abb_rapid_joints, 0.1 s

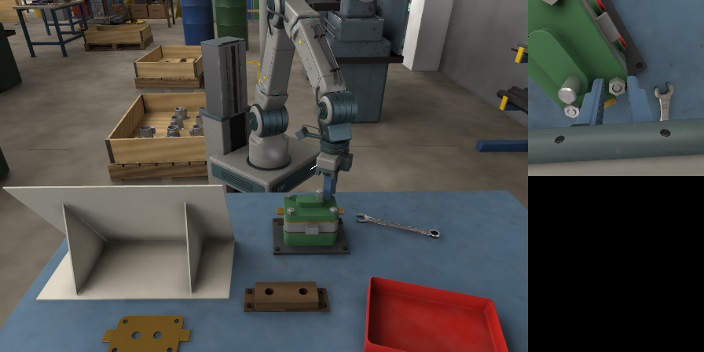R joints 24 14 -5 113 1 53 137, 437 -202 121, 0 0 -100, -25 97 0, 24. Torso joints 433. Base. Camera 837 -902 635, -57 64 -51, 75 66 -1
MoveAbsJ [23.8,13.5,-4.9,113.4,1.2,53.3,136.5], vmax, fine, tool0;
g_MoveTo 24.1;
Set_torso [433.0];
Set_base [0.0,0.0,0.0];

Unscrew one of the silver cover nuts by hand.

MoveAbsJ [22.8,13.4,-6.0,113.6,1.3,53.0,143.2], vmax, fine, tool0;
g_MoveTo 3.9;
